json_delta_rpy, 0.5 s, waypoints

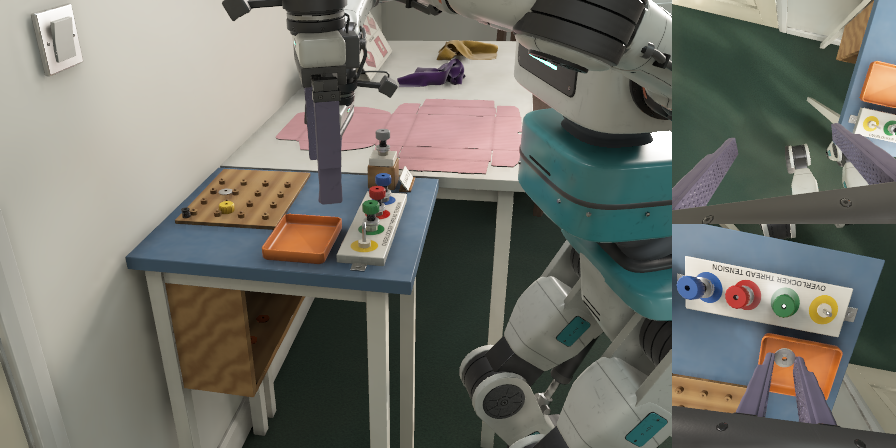R 449 -145 91, 10 -6 -99, 32 95 -3, 26. L 481 166 258, 0 0 -100, 0 -100 0, 128. Base. Camera 544 917 561, -9 -89 -45, -99 12 -4

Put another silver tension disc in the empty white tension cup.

{"right": {"position": {"x": -43.0, "y": 66.1, "z": -6.6}, "rotation": {"roll": -0.2, "pitch": -4.8, "yaw": 0.3}, "grip": 0.16}, "left": {"position": {"x": 0.0, "y": 0.0, "z": 0.1}}}
